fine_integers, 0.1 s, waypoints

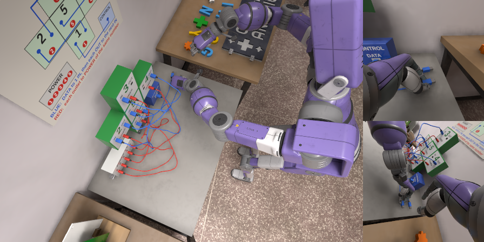R 565 -207 197, 33 -1 -95, 52 84 17, 13, tips 15 27 124, 15 66 125, 7 44 74, -10 40 66. L 630 -139 14, 14 -54 -83, -98 -18 -5, 2, tips 17 -33 124, 16 -57 125, 7 -44 70, -10 -40 61. Base. Camera 376 478 1094, 13 -33 -93, -93 -36 -1
56481,-20727,19736,8080,27001,1235,1282,1479,2710,12404,1479,6625,12549,661,4358,7415,-990,4001,6590,63028,-13914,1403,20729,-17592,6771,238,1742,-3295,12414,1584,-5703,12525,665,-4362,6965,-983,-4048,6107,0,0,0

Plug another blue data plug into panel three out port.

56783,-20605,19460,8082,27006,1234,1311,1471,2687,12408,1459,6692,12540,655,4326,7400,-988,4002,6599,62828,-13261,3280,20776,-17625,6770,39,1749,-5226,11713,1961,-3895,11744,664,-4360,6621,-982,-4098,5784,-5,5,0
